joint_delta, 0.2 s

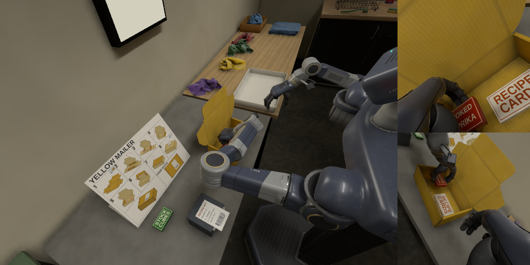R joints 98 84 -71 120 103 -73 -13, 362 -301 185, 1 1 -100, 82 57 1, 67, tips 16 6 124, 24 87 125, 7 87 125, -10 40 66, -22 39 59. L joints 9 89 -100 95 50 -80 93, 490 -33 68, 0 1 -100, -100 -1 0, 47, tips 15 -13 125, 24 -75 125, 7 -75 126, -10 -43 56, -22 -42 51. Torso joints 511. Base. Camera 198 536 834, 45 -52 -72, -81 -58 -8

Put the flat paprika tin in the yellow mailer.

R501499500501500500500501t500499500m500500500l500500500 L494469470487465521519485t501483498i499507499m500509498r500500500l501501501 B500500500
